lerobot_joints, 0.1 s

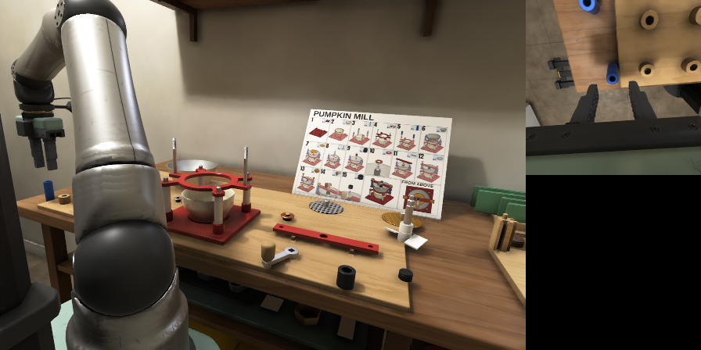R joints -50 32 24 77 -13 73 75, 277 530 917, 0 0 -100, 0 -100 0, 40. Torso joints 358. Base. Camera -199 -274 1117, 89 37 -26, 39 -92 5
{"j1.pos": -50.4, "j2.pos": 32.5, "j3.pos": 24.0, "j4.pos": 77.3, "j5.pos": -13.2, "j6.pos": 73.0, "j7.pos": 74.9, "grip.pos": 36, "t1.pos": 357.7, "forward.pos": 0.0, "left.pos": 0.0, "turn_left.pos": 0.0}

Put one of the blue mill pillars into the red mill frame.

{"j1.pos": -50.7, "j2.pos": 33.2, "j3.pos": 23.8, "j4.pos": 78.4, "j5.pos": -13.5, "j6.pos": 71.0, "j7.pos": 75.3, "grip.pos": 36, "t1.pos": 357.7, "forward.pos": 0.0, "left.pos": 0.1, "turn_left.pos": 0.0}
